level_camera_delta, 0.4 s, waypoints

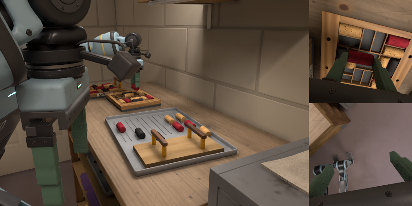R -115 176 299, 0 100 0, 3 0 -100, 110. L -100 284 1233, 0 100 0, 44 0 -90, 48. Base. Camera 369, -1 30 95, 100 2 0

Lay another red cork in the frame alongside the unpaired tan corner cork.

R500500500 L498508534501500500496 B500500500
